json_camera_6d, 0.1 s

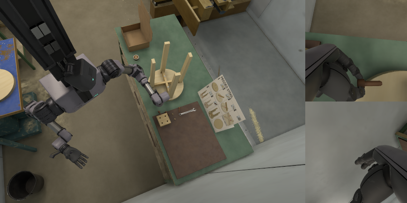R -473 360 1088, 53 -6 -84, 65 67 36, 96, tips 15 -12 123, 26 105 124, 5 106 125, -16 106 122, -40 102 103. L 45 -29 1617, 12 -34 93, 53 -77 -35, 5, tips 14 -31 124, 21 -57 125, 5 -45 63, -12 -42 56, -28 -40 51. Base. Camera 2409, 5 -40 -92
{"right": {"position": [-0.473, 0.360, 1.088], "rotation": [-0.544, 0.737, -0.400, 0.649, 0.672, 0.357], "gripper": 0.096, "thumb": [0.015, -0.012, 0.123], "index": [0.026, 0.105, 0.124], "middle": [0.005, 0.106, 0.125], "ring": [-0.016, 0.106, 0.122], "little": [-0.040, 0.102, 0.103]}, "left": {"position": [0.045, -0.029, 1.617], "rotation": [-0.841, -0.534, -0.088, 0.528, -0.773, -0.353], "gripper": 0.005, "thumb": [0.014, -0.031, 0.124], "index": [0.021, -0.057, 0.125], "middle": [0.005, -0.045, 0.063], "ring": [-0.012, -0.042, 0.056], "little": [-0.028, -0.040, 0.051]}, "base": [0.000, 0.000, 0.000]}

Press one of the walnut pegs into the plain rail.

{"right": {"position": [-0.473, 0.360, 1.088], "rotation": [-0.545, 0.738, -0.398, 0.648, 0.672, 0.357], "gripper": 0.096, "thumb": [0.015, -0.012, 0.123], "index": [0.026, 0.105, 0.124], "middle": [0.005, 0.106, 0.125], "ring": [-0.016, 0.106, 0.122], "little": [-0.040, 0.102, 0.103]}, "left": {"position": [0.020, -0.067, 1.647], "rotation": [-0.727, -0.683, -0.067, 0.631, -0.628, -0.455], "gripper": 0.000, "thumb": [0.018, -0.045, 0.120], "index": [0.020, -0.043, 0.120], "middle": [0.005, -0.045, 0.063], "ring": [-0.012, -0.042, 0.056], "little": [-0.027, -0.040, 0.051]}, "base": [0.000, 0.000, 0.000]}
